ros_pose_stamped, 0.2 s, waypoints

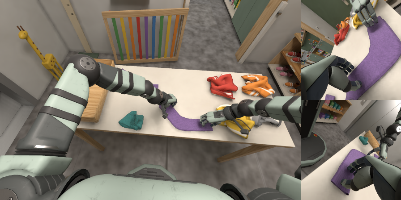R 404 -266 29, 0 1 -100, 0 100 1, 29, tips 13 19 105, 18 60 106, 3 61 105, -10 61 102. L 491 -67 31, 1 1 -100, -63 78 0, 37, tips 12 -14 105, 18 -64 105, 3 -64 105, -11 -65 102. Base. Head 5 58. Camera 123 4 686, 52 5 -85, 9 -100 0
right_pose: {position: {x: 0.4045, y: -0.2664, z: 0.0288}, orientation: {x: -0.002, y: -1.000, z: -0.007, w: 0.002}}
right_gripper: {position: 0.0294}
right_thumb: {thumb_x: 0.0127, thumb_y: 0.0186, thumb_z: 0.1048}
right_index: {index_x: 0.0175, index_y: 0.0604, index_z: 0.1056}
right_middle: {middle_x: 0.0033, middle_y: 0.0607, middle_z: 0.1051}
right_ring: {ring_x: -0.0104, ring_y: 0.0612, ring_z: 0.1021}
left_pose: {position: {x: 0.4913, y: -0.0668, z: 0.0307}, orientation: {x: -0.333, y: 0.943, z: 0.002, w: 0.004}}
left_gripper: {position: 0.0369}
left_thumb: {thumb_x: 0.0123, thumb_y: -0.0145, thumb_z: 0.1045}
left_index: {index_x: 0.0176, index_y: -0.0641, index_z: 0.1052}
left_middle: {middle_x: 0.0032, middle_y: -0.0639, middle_z: 0.1053}
left_ring: {ring_x: -0.0107, ring_y: -0.0648, ring_z: 0.1024}
base: {forward: 0.0000, left: 0.0000, turn_left: 0.000}
head: {pan: 0.089, tilt: 1.014}

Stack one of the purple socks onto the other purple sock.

right_pose: {position: {x: 0.4057, y: -0.2654, z: 0.0145}, orientation: {x: -0.002, y: -1.000, z: -0.007, w: 0.001}}
right_gripper: {position: 0.0296}
right_thumb: {thumb_x: 0.0128, thumb_y: 0.0183, thumb_z: 0.1048}
right_index: {index_x: 0.0175, index_y: 0.0605, index_z: 0.1055}
right_middle: {middle_x: 0.0033, middle_y: 0.0608, middle_z: 0.1051}
right_ring: {ring_x: -0.0104, ring_y: 0.0613, ring_z: 0.1020}
left_pose: {position: {x: 0.4890, y: -0.0642, z: 0.0143}, orientation: {x: -0.332, y: 0.943, z: 0.002, w: 0.004}}
left_gripper: {position: 0.0372}
left_thumb: {thumb_x: 0.0124, thumb_y: -0.0143, thumb_z: 0.1046}
left_index: {index_x: 0.0176, index_y: -0.0644, index_z: 0.1052}
left_middle: {middle_x: 0.0032, middle_y: -0.0645, middle_z: 0.1052}
left_ring: {ring_x: -0.0107, ring_y: -0.0648, ring_z: 0.1023}
base: {forward: 0.0001, left: 0.0004, turn_left: 0.000}
